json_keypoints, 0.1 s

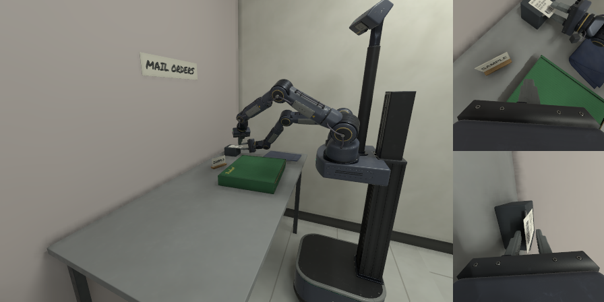R 793 -312 79, 98 3 -18, 18 1 98, 31. L 671 9 194, 31 -43 -85, -81 -59 1, 0. Base. Camera 124 1295 520, 43 -86 -27, -90 -45 -2
{"right": {"points": [674.8, -315.1, 100.1, 788.4, -312.0, 54.0, 797.3, -311.6, 104.2]}, "left": {"points": [634.1, 60.5, 295.8, 662.7, 2.8, 194.0, 678.9, 14.5, 193.9]}, "base": [0.0, 0.0, 0.000]}

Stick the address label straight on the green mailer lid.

{"right": {"points": [674.7, -315.2, 99.8, 791.0, -311.9, 69.1, 794.5, -311.8, 88.8]}, "left": {"points": [633.9, 60.5, 295.9, 660.7, 1.5, 194.1, 680.5, 15.8, 194.0]}}
